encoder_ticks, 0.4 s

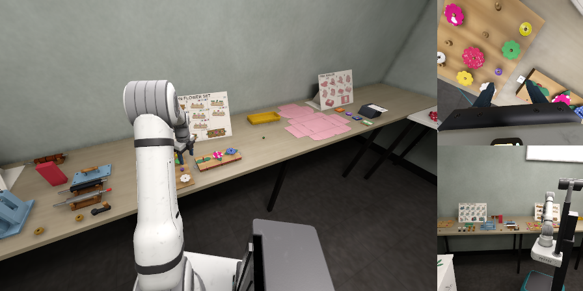R joints 77 33 98 0 49 -54, 183 -538 89, 0 0 -100, -39 -92 0, 69. Torso joints 442. Base. Head -82 39. Camera -65 65 684, 10 -77 -63, -99 -13 0
2925,2423,3166,2045,2606,1433,69,442,0,0,2048,1110,2494

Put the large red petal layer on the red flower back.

2812,2396,3237,2051,2563,1543,69,442,0,0,2048,1110,2494
